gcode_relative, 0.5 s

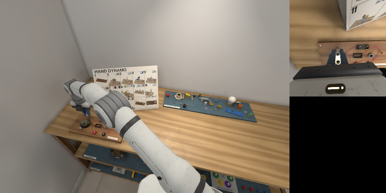R 414 641 69, 0 0 -100, 7 -100 0, 14. Base. Camera 3 169 730, 69 16 -71, 23 -97 0

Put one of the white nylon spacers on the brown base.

G91 G1 X0.0 Y0.1 Z-23.6 A0.1 B-0.5 C0.0 S10.8
